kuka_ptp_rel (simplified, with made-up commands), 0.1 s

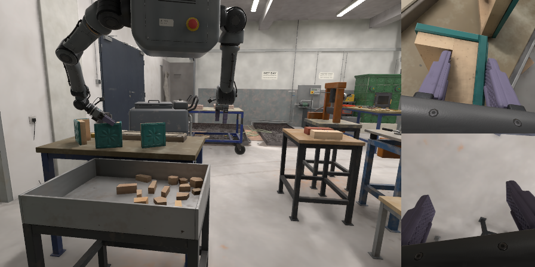R joints 15 2 13 85 5 -99 59, 511 -343 947, 2 3 -100, 97 23 3, 94. L joints 61 49 -107 49 -24 59 -150, 524 361 938, 12 -79 -60, -99 -15 0, 44. Torso joints 601. Base. Camera -963 73 1141, 97 -18 -18, -18 -98 1

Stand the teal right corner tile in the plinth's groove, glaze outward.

L: GRIP(34.4)
